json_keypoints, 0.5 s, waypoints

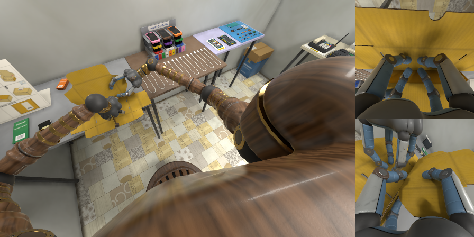R 741 86 915, -6 94 -32, 99 10 9, 61, tips 0 -41 179, 40 0 179, 0 40 179, -42 -2 180. L 657 150 849, 52 2 -85, -64 67 -37, 28, tips 0 23 178, 25 -1 179, 0 -24 179, -25 0 179. Base. Head -26 61. Camera 90 -30 1497, 44 -22 -87, -44 -90 0
{"right": {"points": [748.7, -27.2, 953.9, 700.7, 82.1, 911.7, 781.1, 90.2, 919.2], "thumb": [0.0, -40.9, 179.1], "index": [40.3, 0.3, 178.8], "middle": [-0.2, 39.9, 179.1], "ring": [-42.5, -1.9, 179.6]}, "left": {"points": [594.9, 147.1, 951.5, 641.7, 166.1, 840.0, 672.5, 133.9, 857.8], "thumb": [0.0, 23.2, 178.3], "index": [25.0, -0.6, 179.2], "middle": [-0.4, -24.5, 178.8], "ring": [-24.9, 0.0, 178.5]}, "base": [0.0, 0.0, 0.000], "head": [-0.460, 1.062]}

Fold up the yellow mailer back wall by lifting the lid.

{"right": {"points": [786.6, -47.2, 942.1, 745.9, 65.4, 901.2, 823.2, 72.5, 923.0], "thumb": [0.0, -39.9, 179.1], "index": [39.8, 0.8, 179.2], "middle": [-0.2, 39.4, 178.3], "ring": [-44.4, -4.0, 180.3]}, "left": {"points": [597.0, 147.5, 938.0, 639.3, 171.5, 824.0, 679.1, 129.8, 846.8], "thumb": [0.0, 36.0, 184.0], "index": [42.0, 7.9, 185.2], "middle": [0.7, -25.4, 178.5], "ring": [-25.2, -0.1, 178.7]}, "base": [0.1, 0.0, 0.000]}
